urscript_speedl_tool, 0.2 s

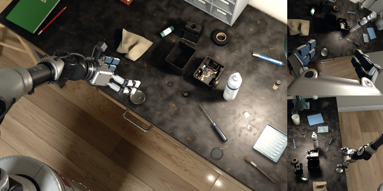R -136 1185 531, 64 74 19, 56 -29 -77, 120. Camera 2196, -6 93 36, 100 6 0

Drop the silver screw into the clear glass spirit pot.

speedl(in_tool([-0.061, -0.021, 0.146, 0.62, -0.27, -0.16]), a=5)
rq_move(0)
